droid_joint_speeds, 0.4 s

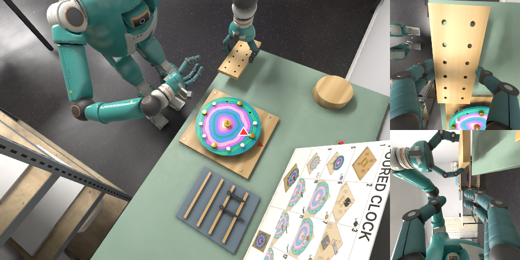R joints 50 46 -17 102 -52 53 -69, 499 -48 937, 5 100 0, 0 0 -100, 33, tips 0 -26 146, 12 25 147, -12 25 147. L joints 113 44 -67 74 -89 98 62, 592 86 921, 1 1 -100, 99 12 1, 73, tips 0 47 145, 12 -44 147, -12 -44 147. Torso joints 387. Base. Camera 910 -452 1594, -34 27 -90, 76 64 -10

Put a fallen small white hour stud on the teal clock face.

[0.00, 0.00, 0.00, 0.00, 0.00, 0.00, 0.00, 0.73, 0.000, 0.000, 0.000, 0.000, 0.000, 0.000, 0.000, 0.000, 0.000, -0.06, 0.32, 0.11, 0.69, 0.14, 0.07, 0.17, 0.54, 0.000, 0.000, 0.000, 0.000, 0.000, 0.000, 0.000, 0.000, 0.000, 0.000, 0.000, 0.000, 0.000]
